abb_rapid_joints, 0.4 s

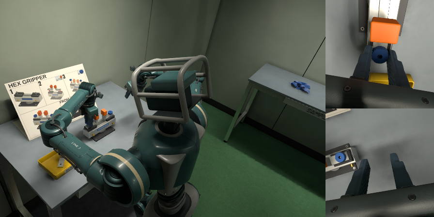R joints 104 67 -89 122 -100 88 63, 450 -283 198, 42 -6 -91, -14 -99 0, 35. L joints 90 5 -88 71 -90 92 -33, 501 -33 106, 0 -1 -100, -99 16 0, 25. Torso joints 384. Base. Camera -244 567 916, 39 -71 -58, -80 -57 16
T_ROB_R: MoveAbsJ [104.4,67.2,-88.7,122.5,-99.5,87.9,62.8], vmax, fine, tool0;
T_ROB_R: g_MoveTo 34.6;
T_ROB_L: MoveAbsJ [90.2,4.6,-87.5,70.5,-90.4,92.2,-33.3], vmax, fine, tool0;
T_ROB_L: g_MoveTo 25.1;
Set_torso [384.1];
Set_base [0.0,0.0,0.0];

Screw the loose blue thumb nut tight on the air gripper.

T_ROB_L: MoveAbsJ [90.3,4.5,-87.6,70.5,-90.3,91.8,-89.7], vmax, fine, tool0;
T_ROB_L: g_MoveTo 20.2;
Set_base [-0.1,0.0,0.0];
